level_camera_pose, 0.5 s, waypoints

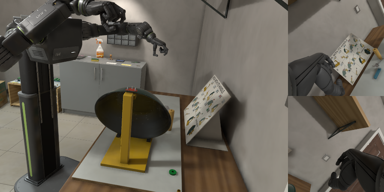R -82 27 741, 58 77 -25, 71 -63 -30, 12, tips 14 22 91, 15 57 92, 5 36 63, -8 33 55, -18 33 50. L 117 193 1286, 23 97 -12, -86 26 45, 23, tips 13 -15 91, 14 -64 92, 5 -37 62, -8 -34 55, -18 -33 50. Base. Camera 538, 3 33 94, 100 -8 0
R480507435558577475571437470012t500500500i500500500m500500500r500500500l500500500 L529548571523597488414526545023t500500500i500500500m500500500r500500500l500500500 B500500500

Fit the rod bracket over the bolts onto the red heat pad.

R479507435558577475571437470012 L529548571523597488415526545023m500500499l500500499 B470586543
